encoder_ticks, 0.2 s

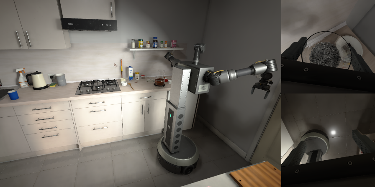R joints 120 40 -127 88 -75 23 134, 565 -386 1076, 0 0 -100, 0 -100 0, 110. L joints -8 105 -26 64 -16 3 -57, 446 927 1090, 59 51 -62, 65 -76 0, 99. Torso joints 777. Base. Camera -975 -1138 1618, 32 86 -40, 94 -34 1
3415,2498,608,3049,1200,2314,3574,110,1957,3239,1753,2781,1861,2083,1397,99,777,0,0,2048

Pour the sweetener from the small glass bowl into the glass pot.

3415,2499,607,3048,1199,2314,3573,110,1991,3254,1724,2824,1834,2029,1440,93,777,0,0,2048
